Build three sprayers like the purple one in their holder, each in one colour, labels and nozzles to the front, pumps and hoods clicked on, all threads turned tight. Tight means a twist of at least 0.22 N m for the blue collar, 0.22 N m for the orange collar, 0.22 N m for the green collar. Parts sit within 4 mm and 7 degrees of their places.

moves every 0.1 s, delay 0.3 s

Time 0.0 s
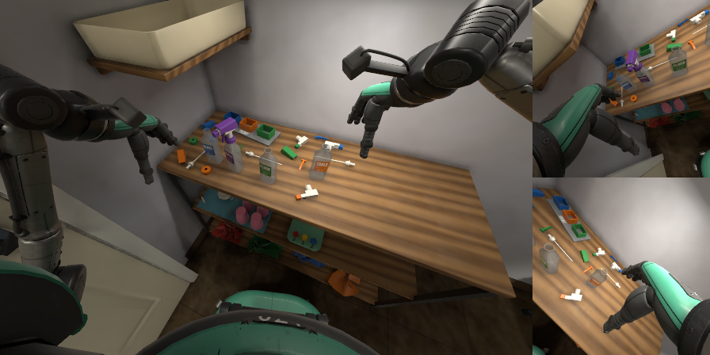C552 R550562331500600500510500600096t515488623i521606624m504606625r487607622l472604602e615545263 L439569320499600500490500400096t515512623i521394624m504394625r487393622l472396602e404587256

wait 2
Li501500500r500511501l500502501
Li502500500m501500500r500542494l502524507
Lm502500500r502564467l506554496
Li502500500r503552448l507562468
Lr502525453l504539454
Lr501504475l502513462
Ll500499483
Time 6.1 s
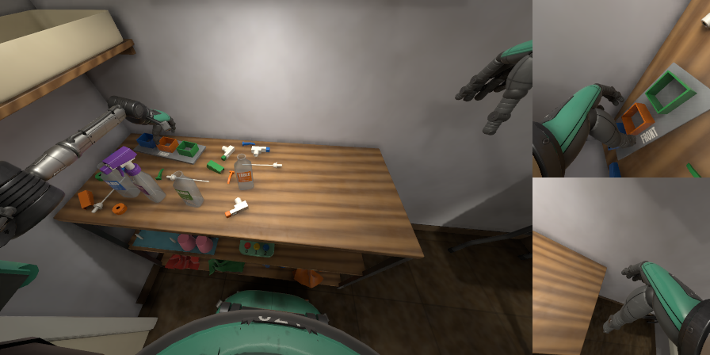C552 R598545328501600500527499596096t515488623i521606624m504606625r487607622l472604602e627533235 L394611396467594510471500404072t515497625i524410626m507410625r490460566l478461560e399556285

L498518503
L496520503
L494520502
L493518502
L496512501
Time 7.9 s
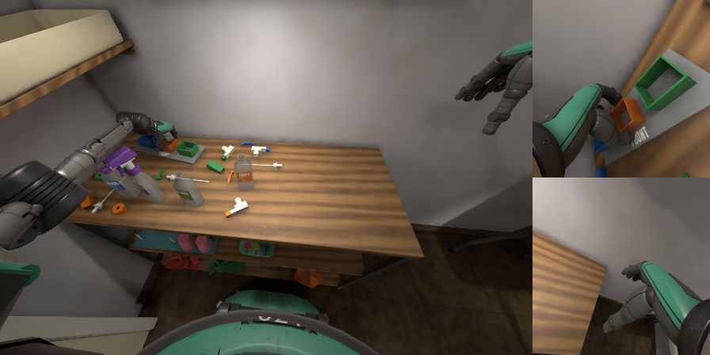C552 R598545328501600500527499596096t515488623i521606624m504606625r487607622l472604602e627533235 L391623397467594510471500404056t515489625i524418626m507420625r490460566l478461560e405559288

Lt500499500i500501500m500502500
Lt501484498i499508499m499510498r500500498l501500498
Lt502469493i498516497m499517495r500500497
Lt503461488i498521495m499521493l501500497
Lr500500497l501500497
Lt503461487i498522495m500522493r500500497
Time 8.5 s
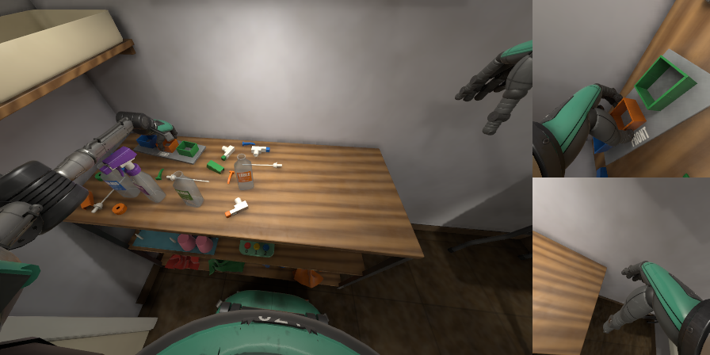C552 R598545328501600500527499596096t515488623i521606624m504606625r487607622l472604602e627533235 L391623397468594510471500404048t515485625i524422626m506422626r490460565l479461559e405559288

Lr500500497l500500498
Lr500500497l500500498
L500499500l500500498
L500490500r500499497l500499498
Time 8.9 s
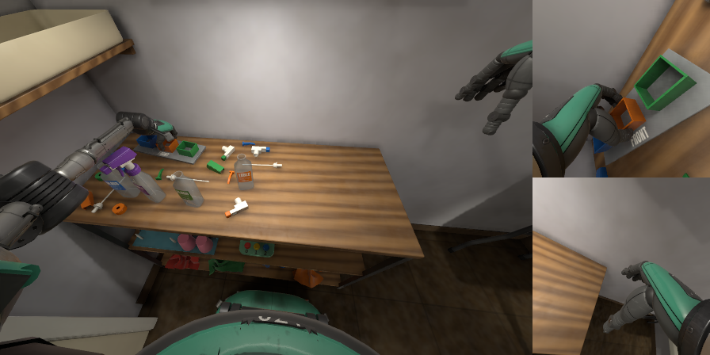C552 R598545328501600500527499596096t515488623i521606624m504606625r487607622l472604602e627533235 L391623397468594510471500404046t515484624i523423625m507423625r490460561l479461555e405559288

L500477499
L501466499502498501500
L504456497503496501500t502460487r500499498l500499498
L513453490503496502500
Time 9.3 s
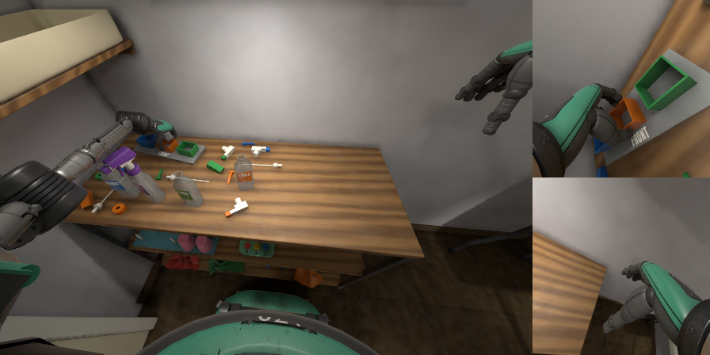C552 R598545328501600500527500596096t515488623i521606624m504606625r487607622l472604602e628532235 L391621396467594509471499404046t516484624i524423625m507423625r490460558l479460553e404558286

L521447484504496504500
L533446477505497506500r499499499l500499499
L541445472507497507500e478485482
L548448468507498507500
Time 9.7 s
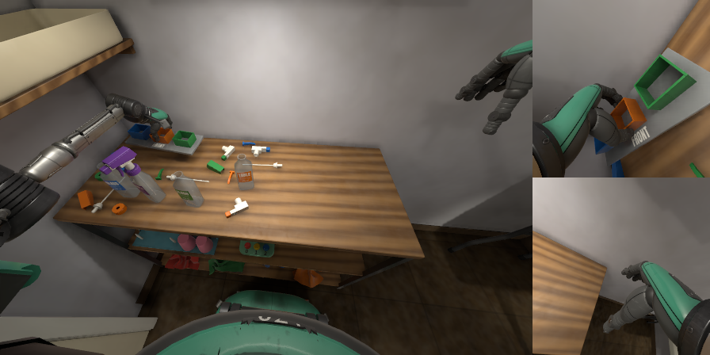C552 R598545328501600500527500596096t515488623i521606624m504606625r487607622l472604602e628533235 L395604393464592511476503403046t517484624i524423625m507423625r490459556l478459551e395555281

L551450467506499507500
L555455467506499507500
L557458467506499508500
L559461468505499507500
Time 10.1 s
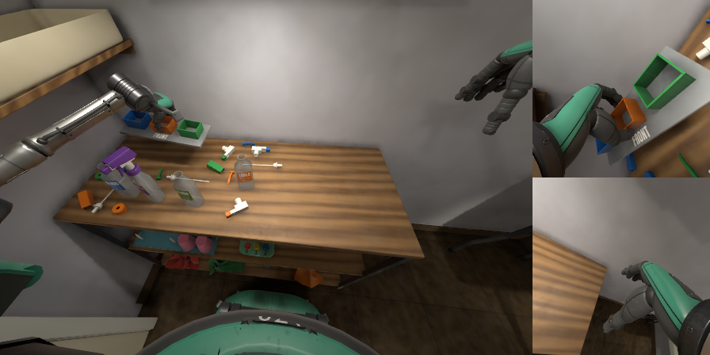C552 R598545328501600500527500596096t515488623i521606624m504606625r487607622l472604602e628533235 L413584382454587519479510403046t517484624i524423625m507423626r490458556l478458551e388550275

L560463468505500507500t499460487i498521495r500499500
L563467469505500506500e525503526
L565471469504499505500e533503531
L567476470503499504500e542504534
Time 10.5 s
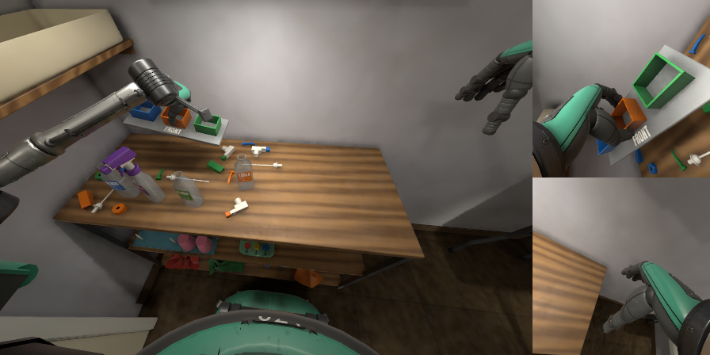C552 R598545328501600500527500596096t515488623i521606624m504606625r487607622l472604602e628533235 L435570369446580525479516404046t518485625i524423625m507424626r490458556l478458551e392551279

L568481471502499503500e549504534
L564487473e550503530
L558492476e546495526
L554497478498499500500e536465526
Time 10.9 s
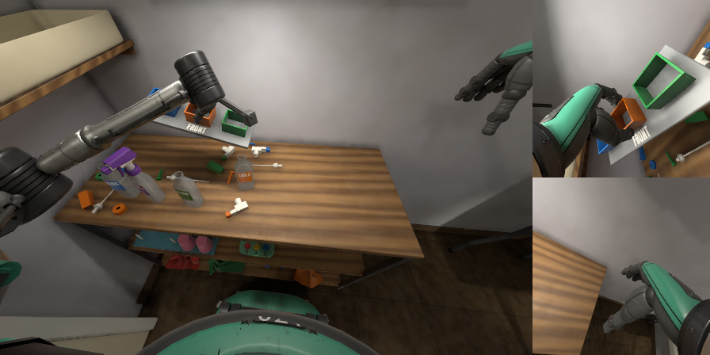C552 R598545328501600500527500596096t515488623i521606624m504606625r487607622l472604602e628533235 L458562359442576528479519404046t517485624i524423625m507424626r490457556l478458551e402552289

L552501480498499498500e533444525
L548504481498498497500t502460487e533447519
L541507483497498497500e533469512
L536507486497499497500e531484507
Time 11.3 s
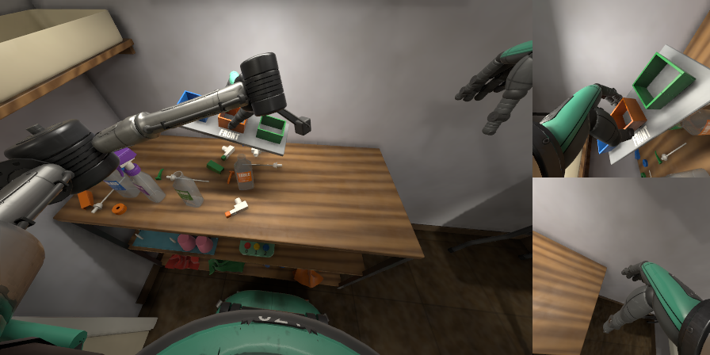C552 R598545328501600500527500596096t515488623i521606624m504606625r487607622l472604602e627533235 L481561350441576527480518404046t517485624i524423625m507423626r490457556l478458551e420548300

L540516484497499495500e535497505
L550524480496499493500e543496504
L554533477494498492500e546491501
L552537478493498491500t498460487m498520493e544494498
